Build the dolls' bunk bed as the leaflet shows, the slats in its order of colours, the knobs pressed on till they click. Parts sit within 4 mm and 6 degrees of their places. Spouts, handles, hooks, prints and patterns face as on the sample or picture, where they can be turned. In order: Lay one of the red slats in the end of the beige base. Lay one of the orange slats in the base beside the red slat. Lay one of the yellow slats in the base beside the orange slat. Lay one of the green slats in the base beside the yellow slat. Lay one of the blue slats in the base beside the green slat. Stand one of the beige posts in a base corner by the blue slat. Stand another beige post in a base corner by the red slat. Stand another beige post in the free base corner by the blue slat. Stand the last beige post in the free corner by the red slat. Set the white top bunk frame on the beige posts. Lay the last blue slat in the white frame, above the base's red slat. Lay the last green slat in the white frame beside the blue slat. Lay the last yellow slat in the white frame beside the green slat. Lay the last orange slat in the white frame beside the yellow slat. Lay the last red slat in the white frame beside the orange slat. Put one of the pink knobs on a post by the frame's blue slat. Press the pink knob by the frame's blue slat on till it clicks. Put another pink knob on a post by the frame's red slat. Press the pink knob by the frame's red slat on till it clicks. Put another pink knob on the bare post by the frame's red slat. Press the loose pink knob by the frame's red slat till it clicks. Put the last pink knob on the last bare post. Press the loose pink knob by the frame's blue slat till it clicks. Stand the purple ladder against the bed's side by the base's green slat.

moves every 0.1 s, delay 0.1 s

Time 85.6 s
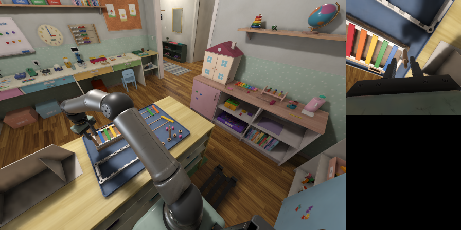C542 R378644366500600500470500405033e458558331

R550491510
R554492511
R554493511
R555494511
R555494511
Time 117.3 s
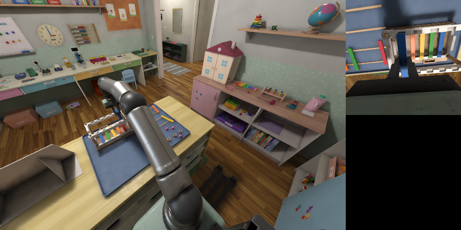C542 R404637410500600500423500436018e465565344

R500509500
hold
hold
R500500500500499500500
hold
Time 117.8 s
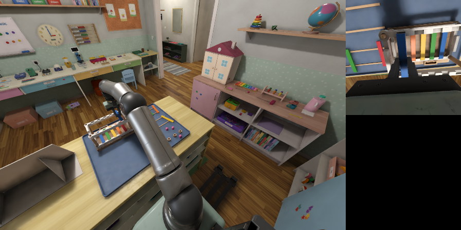C542 R404640410500600500423500436018e465566344

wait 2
R500501500
R501502499
R501503499
R500504500
R500505500
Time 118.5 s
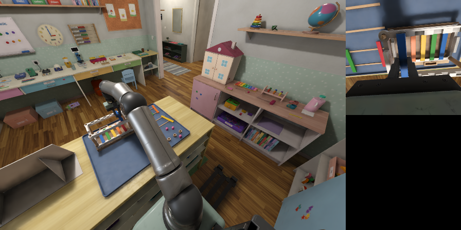C542 R405641410500600500424500435018e465566344

R500505500
R500505500
R500505500
hold
R500502500
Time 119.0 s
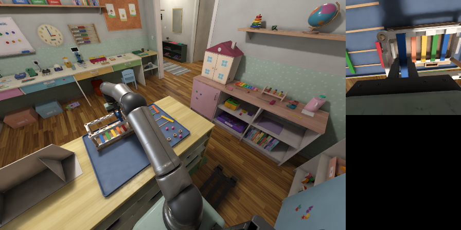C542 R405643410500600500424500436018e465567345

hold
hold
R500500500
hold
hold
hold
R500500500500500500512
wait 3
